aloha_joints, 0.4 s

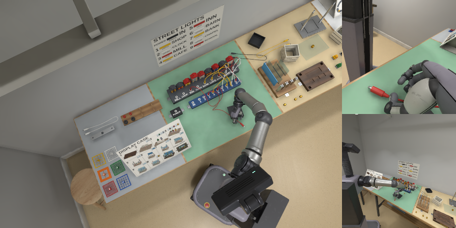R joints 24 84 113 60 -45 -94 -103, 200 -459 32, -57 15 -81, 26 97 0, 10, tips 14 23 90, 14 56 91, 6 36 62, -9 34 56. Torso joints 818. Base. Camera 249 46 1687, 22 -18 -96, -84 -53 -9
[0.420, 1.470, 1.974, 1.054, -0.782, -1.645, -1.799, 0.13, 0.014, 0.023, 0.090, 0.014, 0.056, 0.091, 0.006, 0.036, 0.062, -0.009, 0.034, 0.056, 0.818, 0.000, 0.000, 0.000]

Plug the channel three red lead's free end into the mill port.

[0.401, 1.473, 1.956, 1.066, -0.772, -1.622, -1.821, 0.13, 0.014, 0.023, 0.091, 0.014, 0.056, 0.091, 0.006, 0.036, 0.062, -0.009, 0.034, 0.056, 0.818, 0.000, 0.000, 0.000]
